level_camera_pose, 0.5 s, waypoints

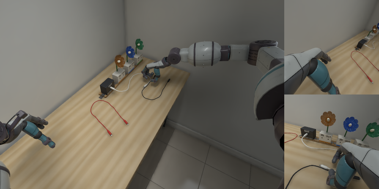R 80 757 870, -19 95 -26, -80 1 59, 12, tips 24 35 133, 26 81 135, 9 54 92. L -371 615 353, 45 88 13, 61 -20 -77, 119, tips 22 14 152, 30 -130 154, 6 -130 154. Base. Camera 795, 3 72 69, 100 -4 0
R520689468481595474420501559012t500500500i500500500m500500500 L407654338545588513561480423119t500500500i500500500m500500500 B500500500

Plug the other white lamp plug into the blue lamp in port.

R516694465482595473419501559012t500499500
